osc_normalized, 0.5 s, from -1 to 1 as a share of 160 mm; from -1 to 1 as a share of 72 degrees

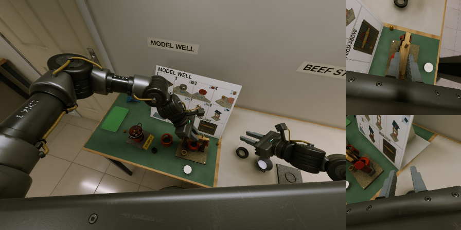R 373 -343 140, 67 43 -60, 54 -84 0, 31. L 384 -120 142, -19 -54 -82, -94 33 0, 16. Base. Camera 121 -4 706, 56 -3 -83, -5 -100 0

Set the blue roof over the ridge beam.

[0.000, 0.000, 0.000, 0.000, 0.000, 0.000, 0.43, 0.023, 0.052, 0.078, -0.003, 0.000, 0.007, 0.48, 0.000, 0.000, 0.000]
